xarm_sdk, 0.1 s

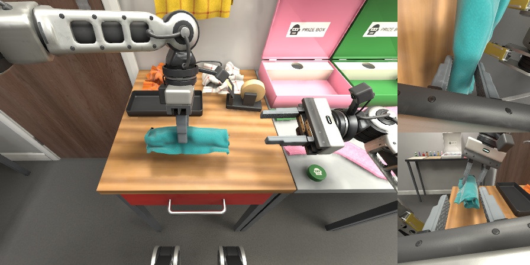R 350 -147 967, 0 100 -3, 98 1 21, 50. L 373 36 918, -35 0 -94, -94 3 35, 36. Base. Head 0 52. Camera 115 0 1248, 62 0 -79, 0 -100 0
right.set_servo_cartesian([349.8, -147.0, 967.1, 98.1, -77.9, 172.4])
right.set_gripper_position(384)
left.set_servo_cartesian([372.6, 36.2, 918.3, 159.4, -0.5, -91.9])
left.set_gripper_position(279)
base.move(0.0, 0.0, 0.0)
head.move(0.0, 52.0)

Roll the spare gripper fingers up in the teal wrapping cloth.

right.set_servo_cartesian([353.5, -144.2, 972.1, 94.8, -69.5, 175.4])
left.set_servo_cartesian([373.6, 36.9, 923.2, 158.0, -0.6, -91.7])
left.set_gripper_position(237)
